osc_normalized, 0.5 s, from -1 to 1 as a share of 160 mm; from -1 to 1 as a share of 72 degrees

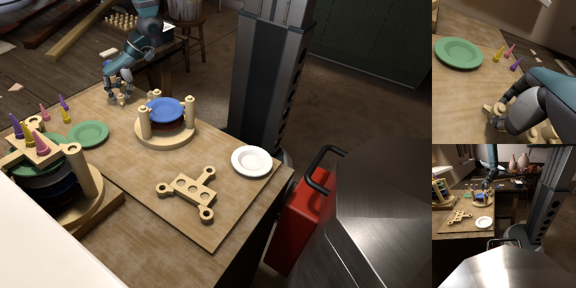R 477 -214 764, 12 12 -99, 74 -67 1, 12, tips 15 28 124, 16 65 126, 7 44 70. Camera 912 448 1294, -60 -40 -70, -60 80 5

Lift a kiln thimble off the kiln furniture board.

[-0.005, -0.006, 0.001, 0.060, -0.064, -0.107, 1.00, 0.000, 0.000, 0.000, 0.000, 0.000, 0.000, 0.000, 0.000, 0.000]
